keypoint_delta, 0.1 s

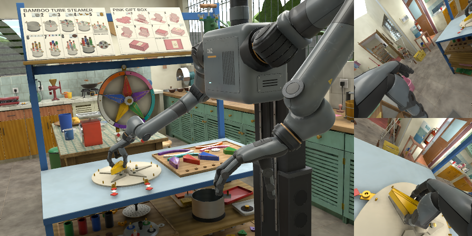R -318 486 1516, 1 100 0, -98 1 22, 40, tips 16 18 123, 26 72 125, 6 76 124, -13 42 57. L 134 298 694, -20 98 2, 98 20 -9, 96, tips 17 13 122, 29 -106 123, 6 -107 125, -18 -107 121. Base. Camera 1381, -1 18 98, 100 7 0

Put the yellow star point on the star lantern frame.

R498501502485499498515499495t501518496i499491498m500489497r500500500 L500500500
